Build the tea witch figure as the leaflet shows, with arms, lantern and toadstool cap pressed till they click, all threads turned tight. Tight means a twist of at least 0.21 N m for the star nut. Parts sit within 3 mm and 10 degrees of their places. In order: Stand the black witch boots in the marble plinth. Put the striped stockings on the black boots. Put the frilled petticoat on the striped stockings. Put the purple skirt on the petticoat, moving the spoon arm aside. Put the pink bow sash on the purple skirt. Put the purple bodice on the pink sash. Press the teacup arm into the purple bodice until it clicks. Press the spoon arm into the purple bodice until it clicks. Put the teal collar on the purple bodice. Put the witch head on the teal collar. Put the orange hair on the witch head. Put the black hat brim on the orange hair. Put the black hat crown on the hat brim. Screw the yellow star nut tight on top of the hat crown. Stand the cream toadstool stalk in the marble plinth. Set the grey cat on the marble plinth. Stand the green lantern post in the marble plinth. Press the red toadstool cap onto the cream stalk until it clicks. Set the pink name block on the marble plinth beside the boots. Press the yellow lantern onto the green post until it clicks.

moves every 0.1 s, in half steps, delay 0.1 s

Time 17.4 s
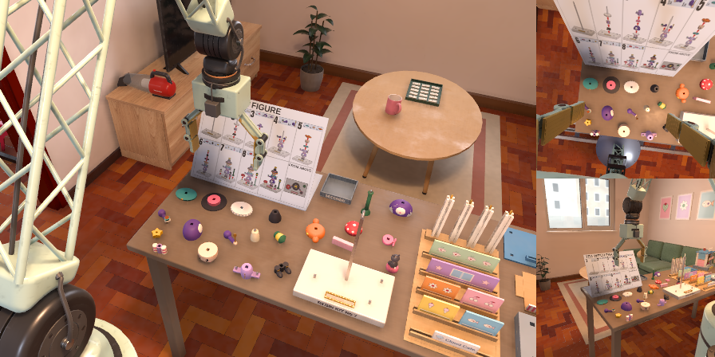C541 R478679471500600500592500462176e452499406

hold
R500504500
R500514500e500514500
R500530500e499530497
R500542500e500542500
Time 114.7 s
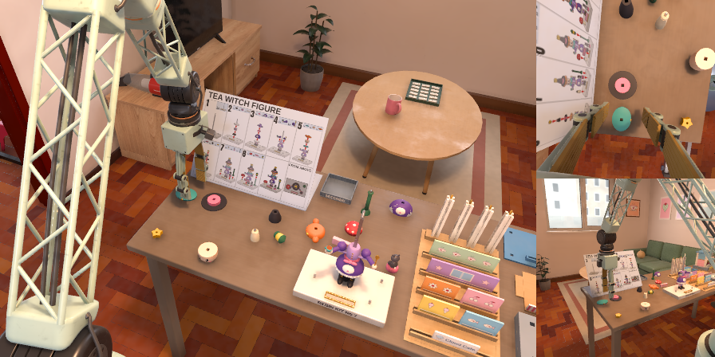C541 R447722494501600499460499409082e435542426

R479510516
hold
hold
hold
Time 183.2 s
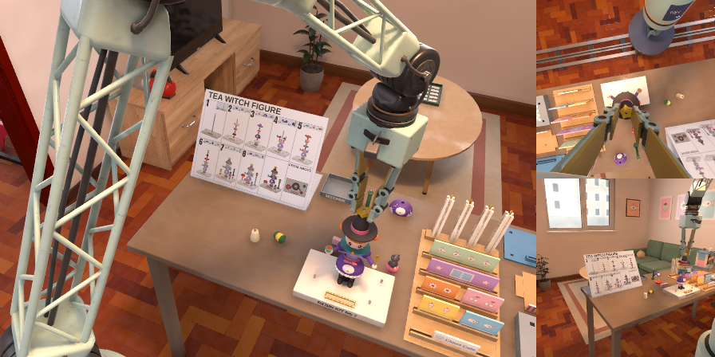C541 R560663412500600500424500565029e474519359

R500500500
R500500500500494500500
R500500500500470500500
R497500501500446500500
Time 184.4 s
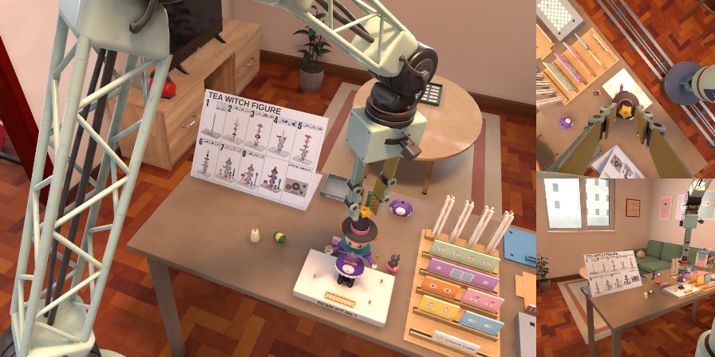C541 R560663412500600500406500466044e473519359

R500500500500420500500
R500500500500420500500
R500500500500420500500
R500500500500420500500
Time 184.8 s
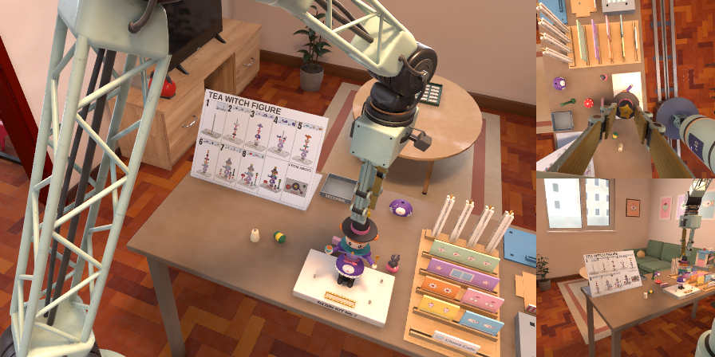C541 R560663412500600500449500414044e473519358

R500500500500422500500
R500500500500422500500
R500500500500420500500
R500500500500420500500
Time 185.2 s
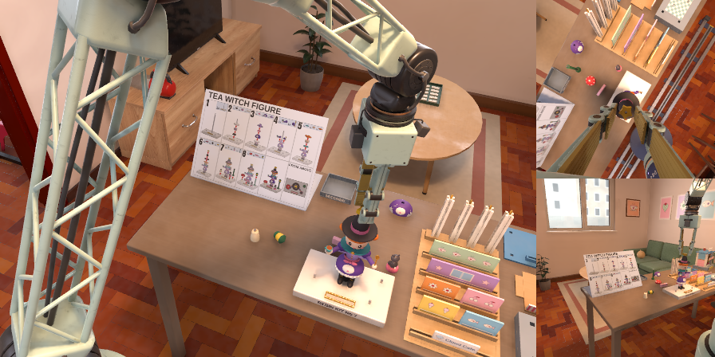C541 R560663412500600500507500400044e473519358

R500500500500420500500
R500500500500420500500
R500500500498420499500
R500500500498422499500
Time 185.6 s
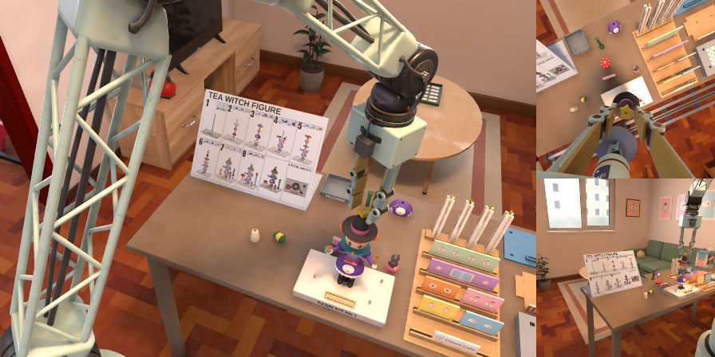C541 R560663412500600500557500418044e473519358

R500500500500422500500
R501500498500420500500
R500500500500420500500
R500500500500420500500
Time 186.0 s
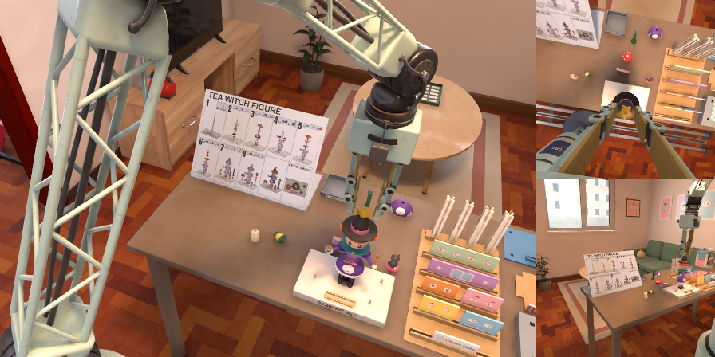C541 R560663412500600500596500473044e473519358

R500500500500420500500
R500500500500422500500
R500500500500422500500
R500500500500420500500
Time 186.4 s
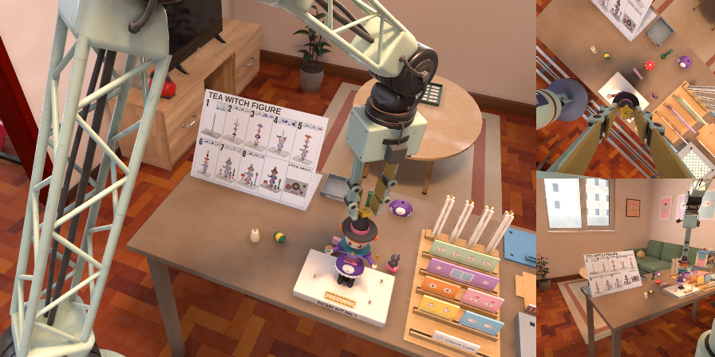C541 R560663412500600500597500526044e473519358

R500500500500420500500
R500500500500420500500
R500500500500422500500
R501500503500422500500
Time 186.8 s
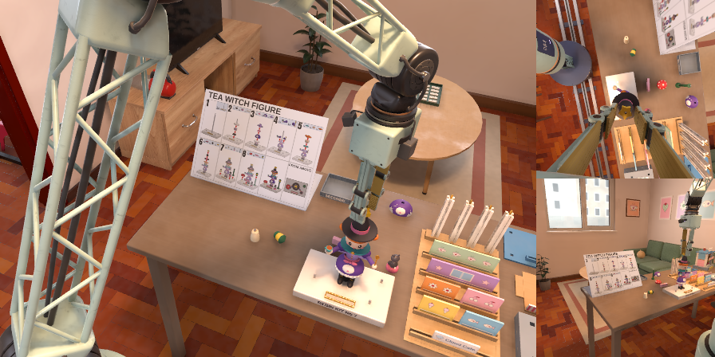C541 R560663412500600500558500581044e473519358

R501500503500420500500
R499502502500422500500
R500500500500430500500
R500500500500444500500
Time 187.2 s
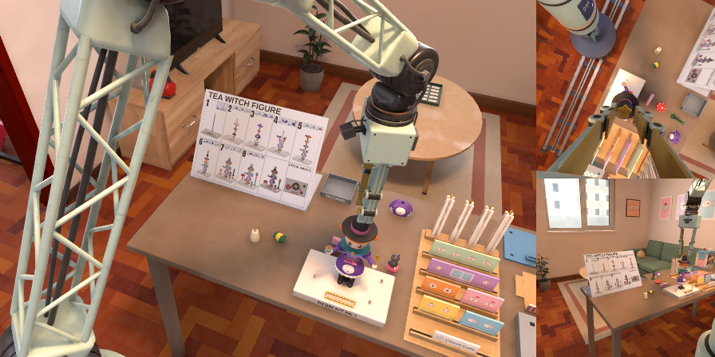C541 R560663413500600500502500600044e473519359

R500500500500472500500
hold
R500500500500500500500
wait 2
R500500500500500500478
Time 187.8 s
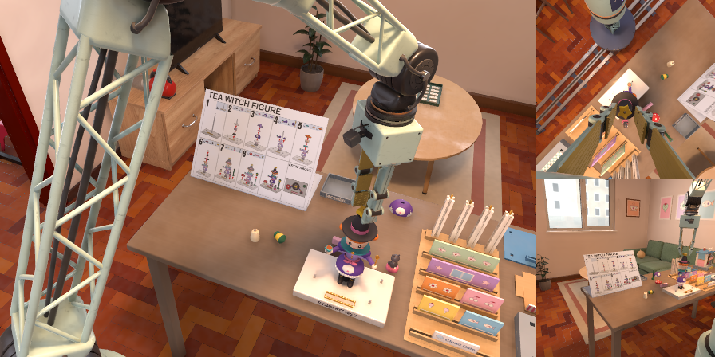C541 R560663413500600500476500597044e473519359

hold
hold
hold
hold
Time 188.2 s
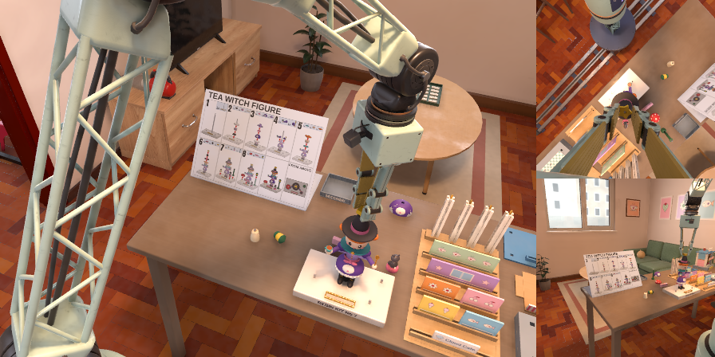C541 R560663413500600500476500597030e473519359

hold
R499500502500512500500
R499500502500536500500
R500500500500558500500
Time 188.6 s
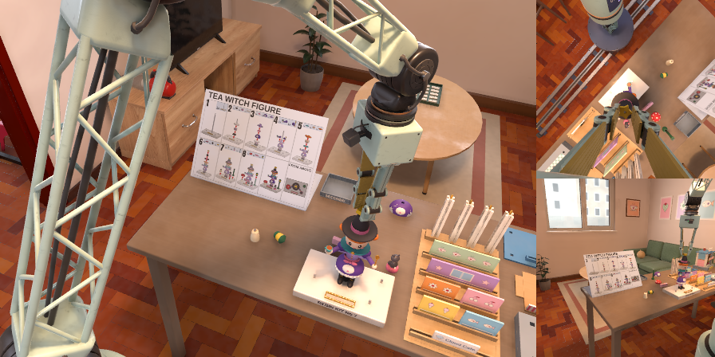C541 R560663413500600500483500599029e473519359

R500500500500572500500
R500500500500580500500
R500500500500580500500
R500500500500580500500
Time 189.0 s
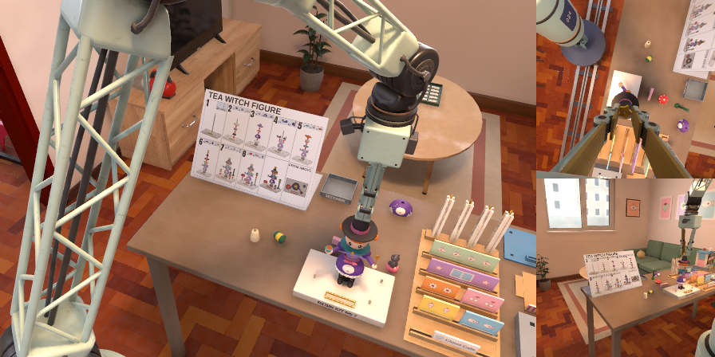C541 R560663413500600500537500593029e474519359

R500500500500580500500
R500500500500580500500
R500500500500580500500
R500500500500580500500
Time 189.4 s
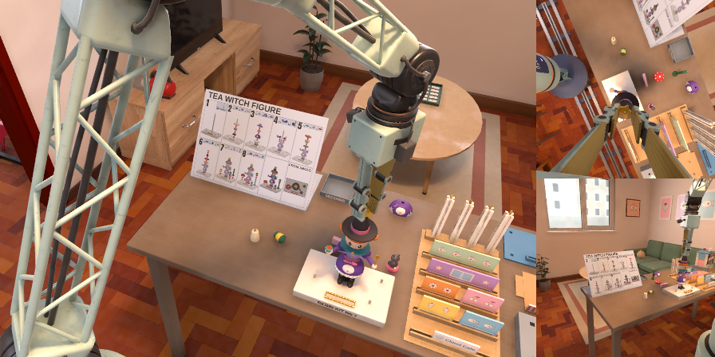C541 R560663412500600500584500554029e474519359

R500500500500580500500
R500500500500578500500
R500500500500578500500
R500500500500580500500
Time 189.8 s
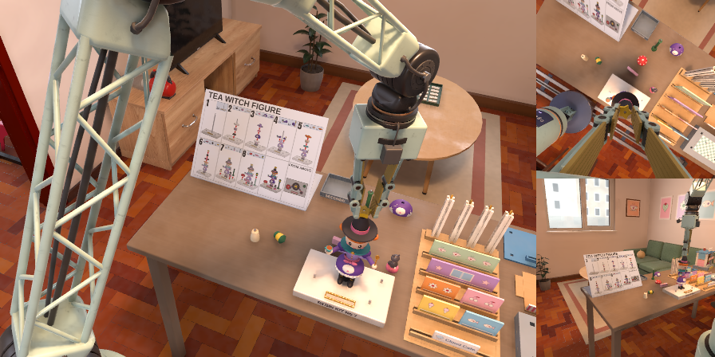C541 R560663412500600500600500497029e474519358

R500500500500580500500
R500500500500580500500
R500500500500580500500
R499500502500580500500
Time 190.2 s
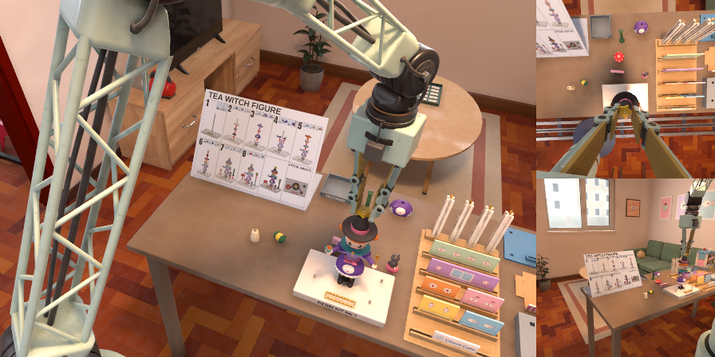C541 R560663412500600500580500440029e473519358

R499500502500580500500
R499500502500580500500
R500500500500578500500
R499500502500580500500
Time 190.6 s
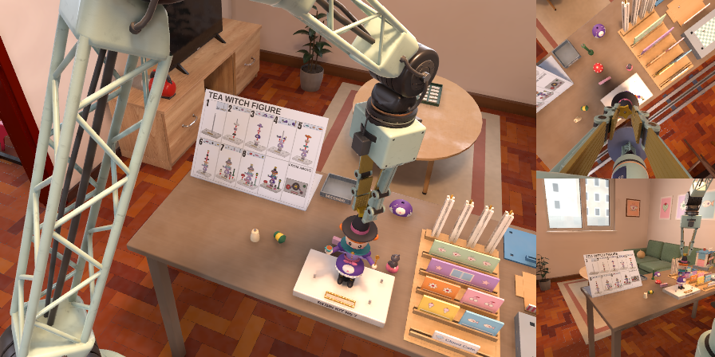C541 R560663412500600500531500405029e473519358

R499500502500580500500
R499500502500580500500
R499500502500580500500
R499500502500580500500
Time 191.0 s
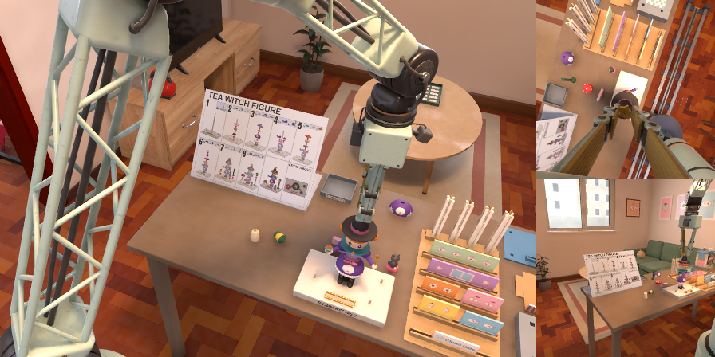C541 R560663412500600500471500404029e473519358

R499500502500578500500
R499500502500578500500
R499500502500580500500
R499500502500580500500
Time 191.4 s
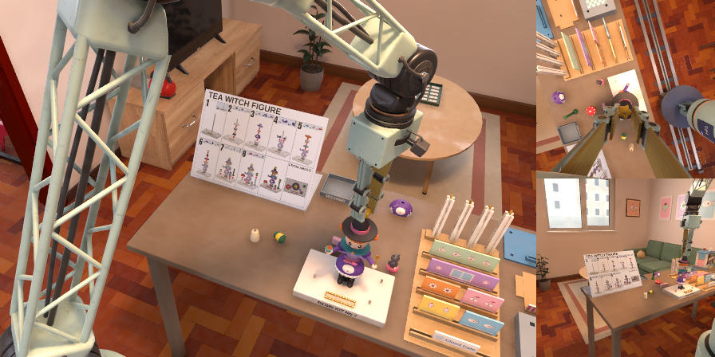C541 R560663412500600500421500438029e473519358

R499500502500580500500
R499500502500580500500
R499500502500578500500
R499500502500578500500
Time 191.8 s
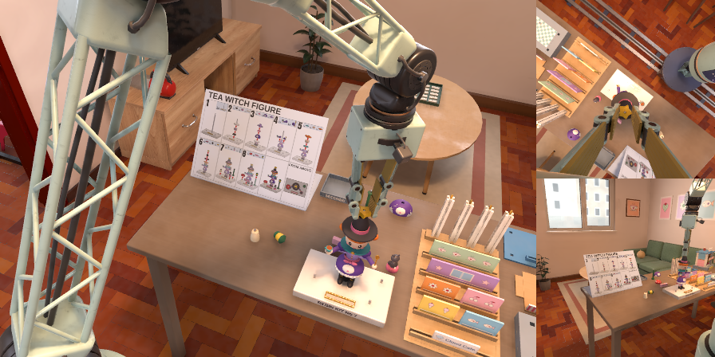C541 R560663412500600500401500487029e473519358

R499500502500580500500
R499500502500576500500
R499500502500570500500
R500500500500552500500
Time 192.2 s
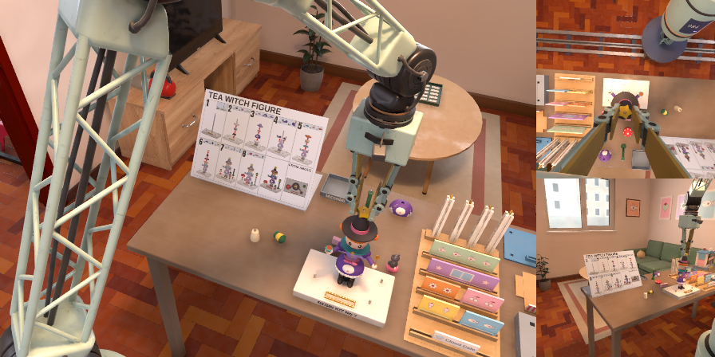C541 R560663412500600500414500551029e473519359

R500500500500524500500
hold
hold
R499500502500500500514
hold
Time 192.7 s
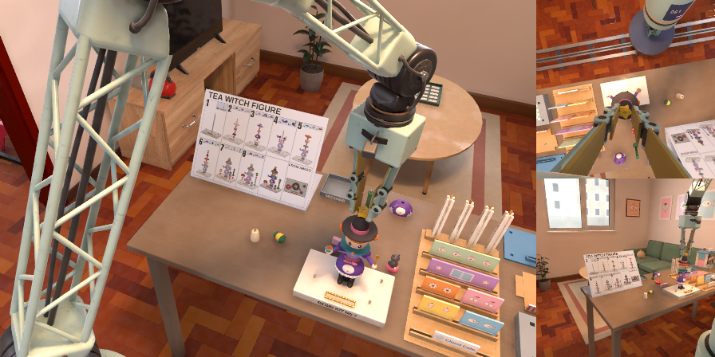C541 R560663413500600500424500565029e473519359

hold
hold
R501500498500494500500
R501500498500472500500
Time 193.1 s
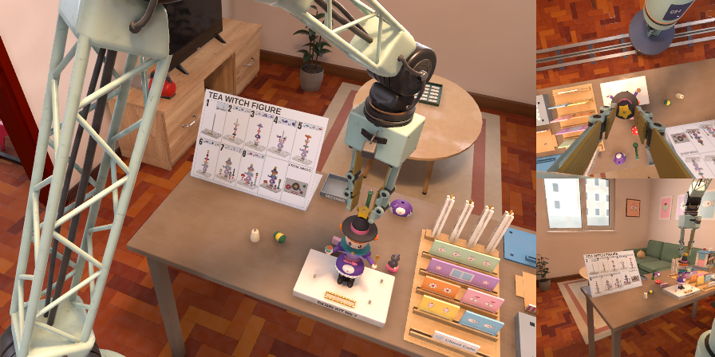C541 R560663413500600500424500564044e473519359

R502500497500448500500
R503500499500430500500
R502500501500422500500
R500500500500420500500
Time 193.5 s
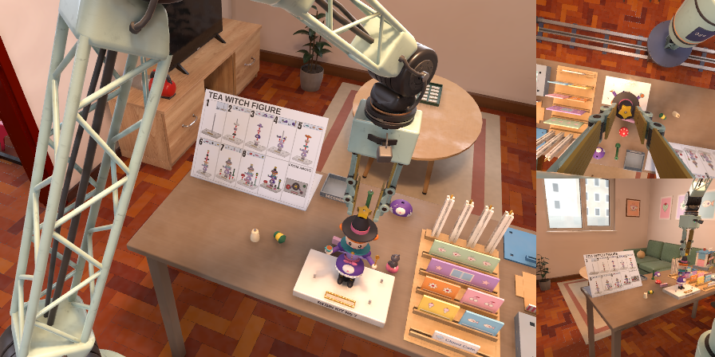C541 R560663412500600500404500527044e473519359

R498500499500420500500
R500500500500420500500
R500500500500422500500
R500500500500422500500
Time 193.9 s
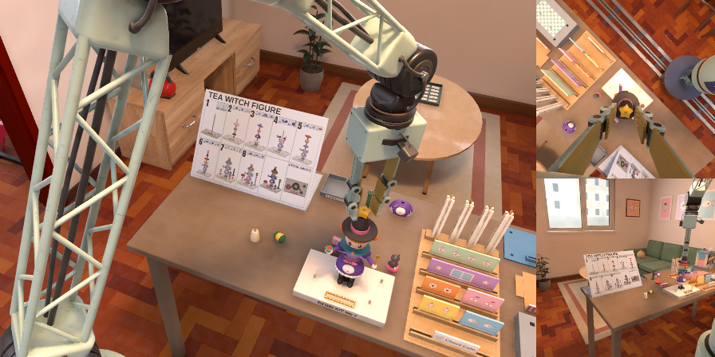C541 R560663412500600500403500474044e473519359

R500500500500420500500
R500500500500420500500
R500500500500420500500
R500500500500420500500
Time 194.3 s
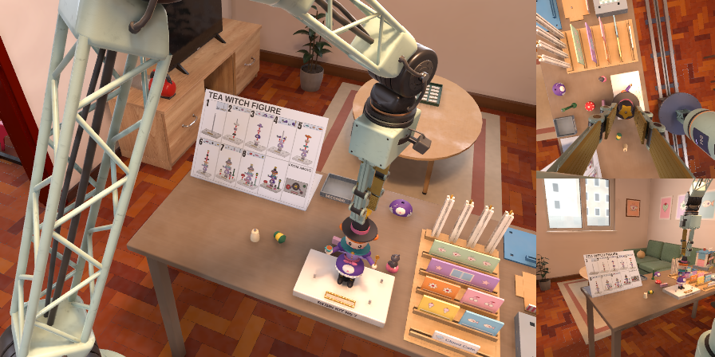C541 R560663412500600500441500419044e473519358

R500500500500420500500
R500500500500422500500
R500500500498422499500
R500500500498420499500
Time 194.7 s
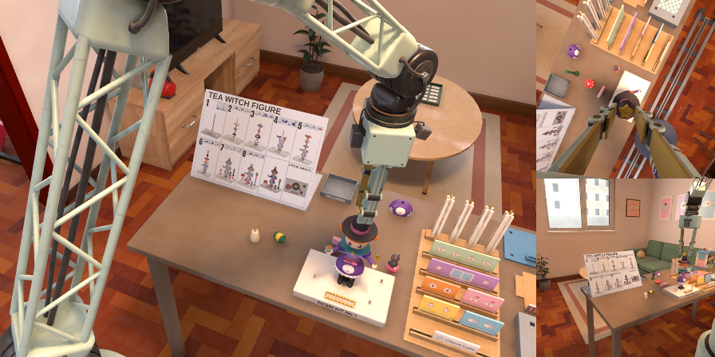C541 R560663412500600500498500400044e473519358

R500500500500420500500
R500500500500422500500
R500500500500420500500
R500500500500420500500
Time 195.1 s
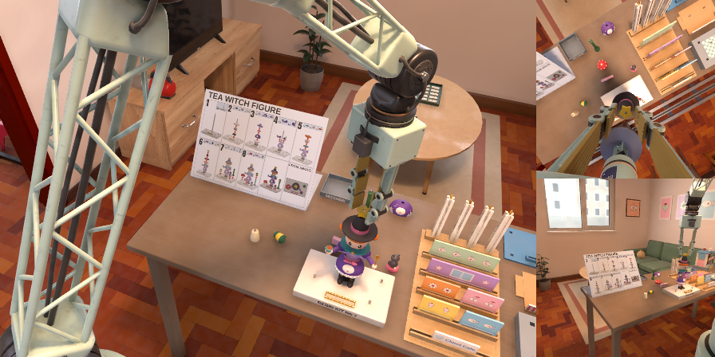C541 R560663412500600500550500413044e473519358

R501500498500422500500
R500500500500422500500
R500500500500420500500
R500500500498420499500
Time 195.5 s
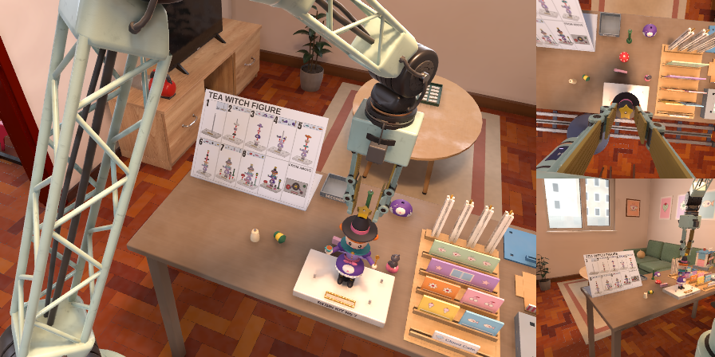C541 R560663412500600500593500464044e473519358

R500500500498420499500
R499500502500420500500
R500500500500422500500
R500500500500422500500
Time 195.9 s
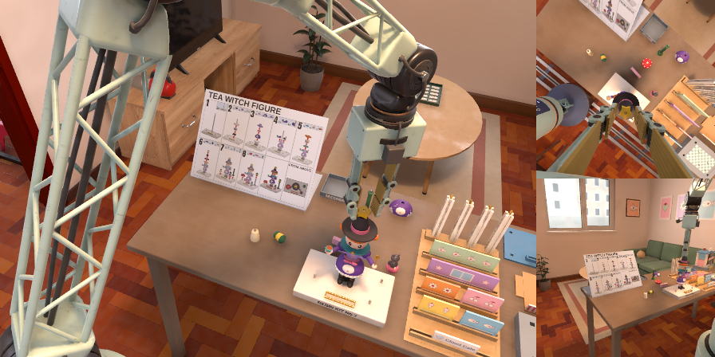C541 R560663412500600500598500517044e473519359

R500500500500420500500
R500500500500420500500
R500500500500420500500
R500500500500420500500
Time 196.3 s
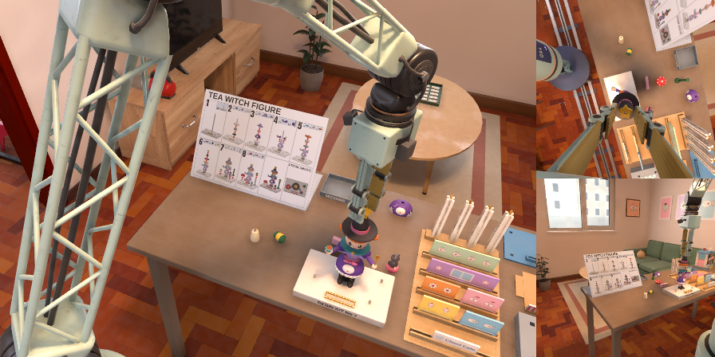C541 R560663412500600500565500576044e473519359

R501500498500422500500
R499500497500422500500
R499500497500422500500
R501500498500428500500
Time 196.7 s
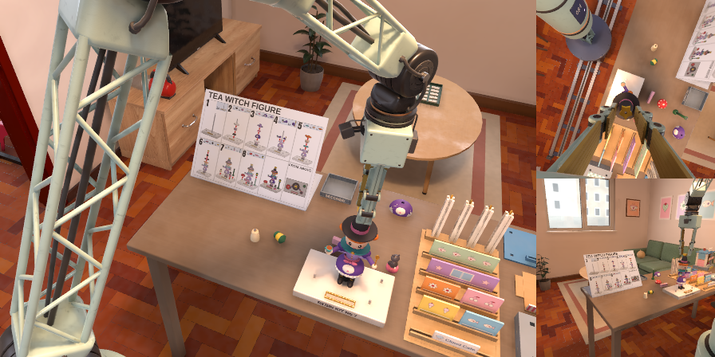C541 R560663412500600500510500599044e473519358

R503500499500442500500
R500500500500468500500
hold
hold
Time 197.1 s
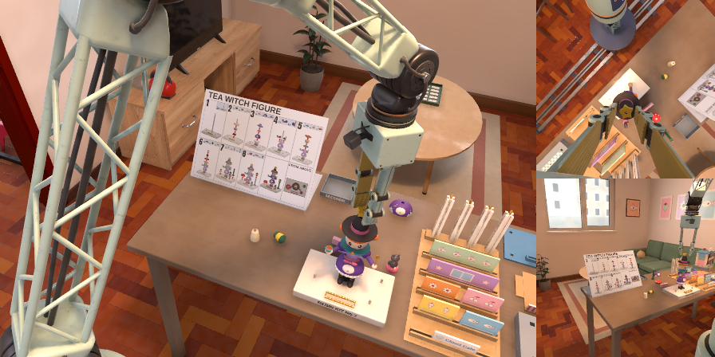C541 R560663412500600500476500597044e473519358

hold
R502500501500500500478
hold
R500500500
hold
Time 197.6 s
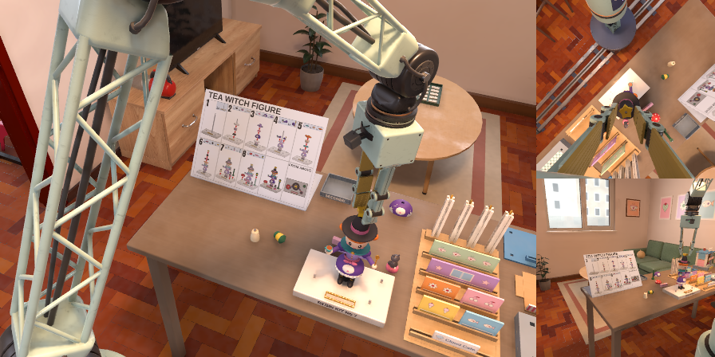C541 R560663412500600500475500597035e473519358

hold
hold
R499500502500510500500
R497500501500534500500
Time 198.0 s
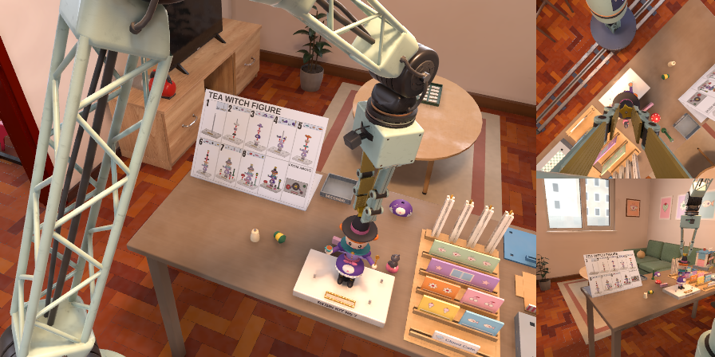C541 R560663412500600500476500597029e473519358

R497500501500556500500
R497500501500572500500
R497500501500578500500
R497500501500580500500
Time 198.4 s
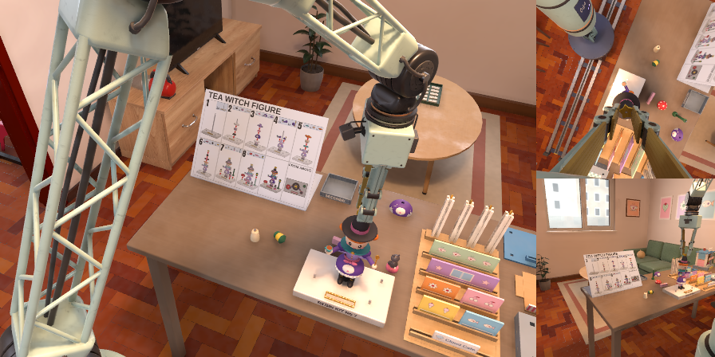C541 R560663412500600500513500599029e473519358

R497500501500582500500
R498500503500582500500
R498500503500580500500
R498500503500580500500
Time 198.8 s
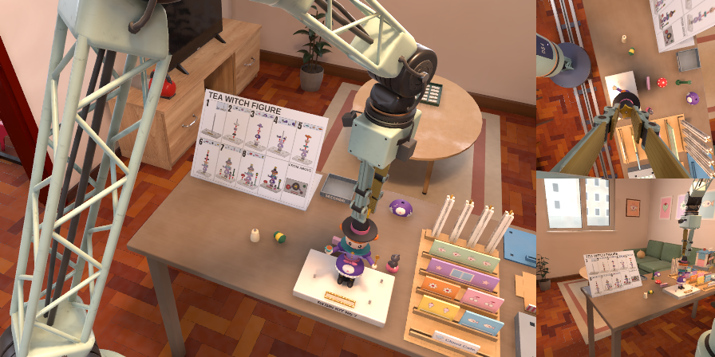C541 R560663412500600500573500568029e473519358

R498500503502582501500
R498500503502582501500
R501500503502580501500
R500500504502580501500
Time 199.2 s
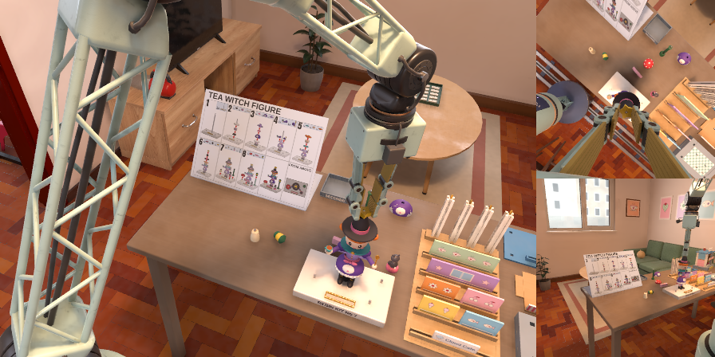C541 R560663412500600499598500521029e473519359

R500500504500580500500
R500500504500580500500
R501500503503582499500
R501500503503582499500
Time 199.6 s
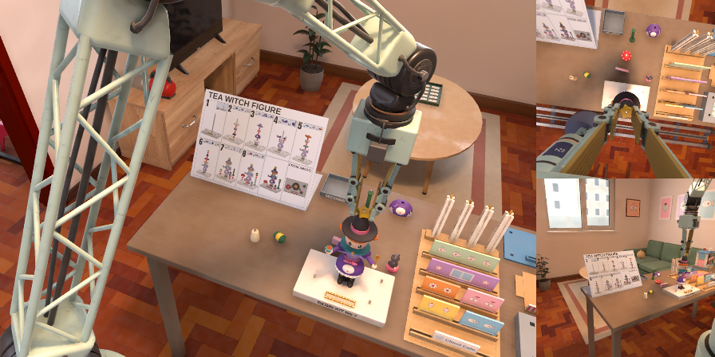C541 R560663412500600499592500462029e473519359

R501500503501582498500
R501500503500580500500
R501500503500580500500
R501500503500580500500
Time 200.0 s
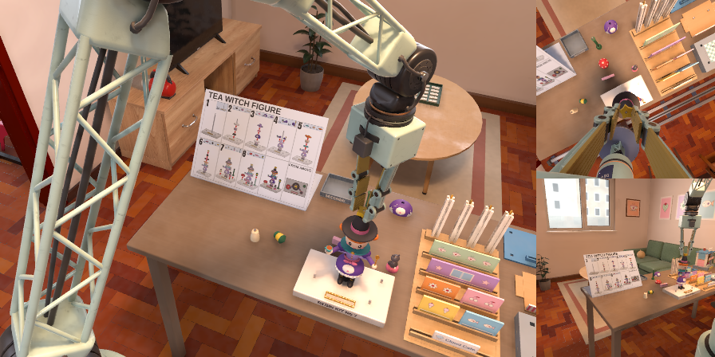C541 R560663413500600499547500412029e473519359

R502500501500580500500
R502500501501582498500
R502500501501582498500
R502500501500580500500
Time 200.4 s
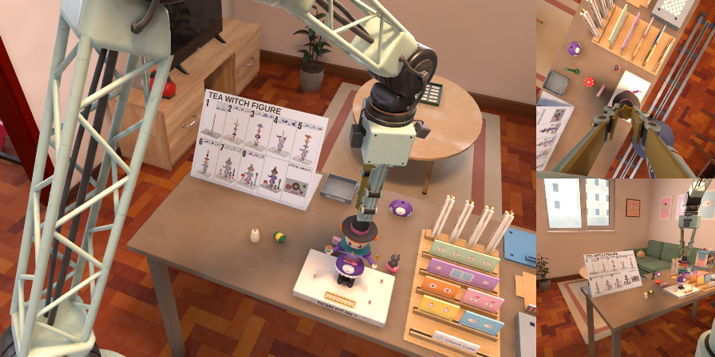C541 R560663413500600500495500400029e473519359

R502500501500578500500
R502500501500580500500
R502500501500580500500
R502500501501580498500
